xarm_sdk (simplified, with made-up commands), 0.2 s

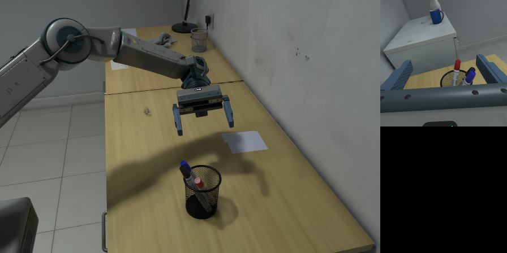R 171 -549 214, -98 11 -16, 13 98 -13, 110. Camera -409 -375 634, 80 -19 -57, -23 -97 1
arm.set_servo_cartesian([171.5, -549.1, 213.9, -140.9, -77.8, 134.0])
arm.set_gripper_position(850)

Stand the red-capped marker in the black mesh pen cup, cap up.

finish()
